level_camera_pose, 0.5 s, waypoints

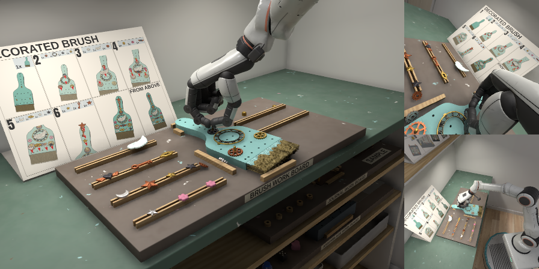R 8 346 811, -3 100 1, -94 -3 35, 0, tips 24 58 154, 26 76 157, 9 61 105, -14 57 94, -30 55 84. Base. Camera 1205, -2 41 91, 100 4 0
R502587453497600501406497535000t500500500i500500500m500500500r500500500l500500500 B500500500

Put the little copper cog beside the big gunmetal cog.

R500584436497600502420497560007t500488500i499511499m500500501
